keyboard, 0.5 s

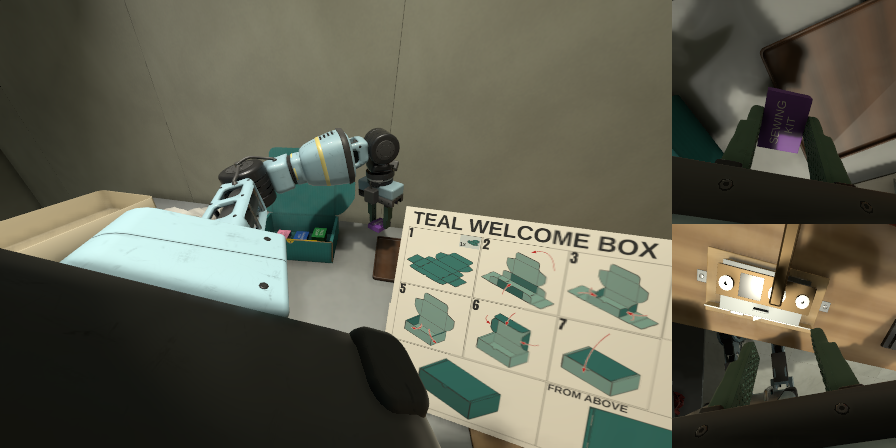R 231 165 -257, 0 100 1, 22 1 -98, 50. L 124 307 554, 11 99 9, 66 0 -75, 39. Base. Head 77 30. Camera 1214, 0 50 87, 100 0 0

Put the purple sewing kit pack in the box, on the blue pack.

L> a85 r3 w10 q20 x6
